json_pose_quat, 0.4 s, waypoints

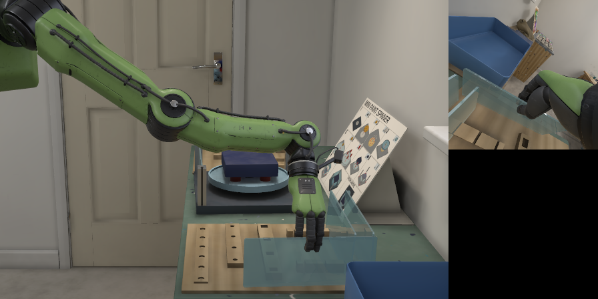R 384 -666 103, -1 -1 -100, -70 -72 1, 0, tips 15 38 124, 24 52 126, 6 53 125, -10 40 62. Base. Camera -577 -1372 627, 68 68 -27, 71 -70 1
{"arm": {"position": [0.384, -0.666, 0.103], "rotation": [0.004, 0.927, -0.376, -0.002], "gripper": 0.000, "thumb": [0.015, 0.038, 0.124], "index": [0.024, 0.052, 0.126], "middle": [0.006, 0.053, 0.125], "ring": [-0.010, 0.040, 0.062]}, "base": [0.000, 0.000, 0.000]}

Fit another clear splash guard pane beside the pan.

{"arm": {"position": [0.384, -0.666, 0.108], "thumb": [0.016, 0.050, 0.120], "index": [0.023, 0.044, 0.123], "middle": [0.006, 0.047, 0.123], "ring": [-0.010, 0.040, 0.059]}}
